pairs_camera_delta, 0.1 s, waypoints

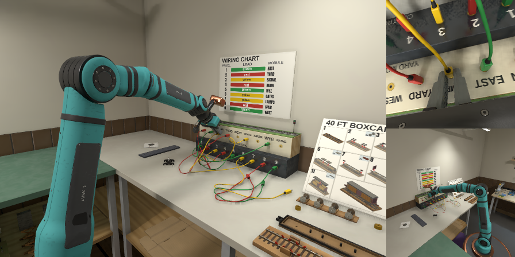R 136 18 1205, 53 56 64, -69 -15 71, 11. Camera 417, 0 -98 -21

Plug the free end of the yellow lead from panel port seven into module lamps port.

position x=+0 y=+1 z=+0 rotation rx=+0.3 ry=+0.0 rz=-0.2 grip=-11
